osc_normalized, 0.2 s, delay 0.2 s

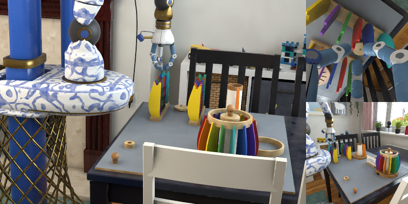R 301 215 198, 0 0 -100, 0 100 0, 21, tips 0 -19 146, 16 9 147, -16 10 146. Base. Camera 632 -1666 640, -18 94 -29, 98 20 4

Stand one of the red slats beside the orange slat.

[0.004, 0.003, -0.048, 0.000, 0.000, 0.000, 0.70, 0.000, 0.000, 0.000, 0.000, 0.000, 0.000, 0.000, 0.000, 0.000, 0.000, 0.000, 0.000]
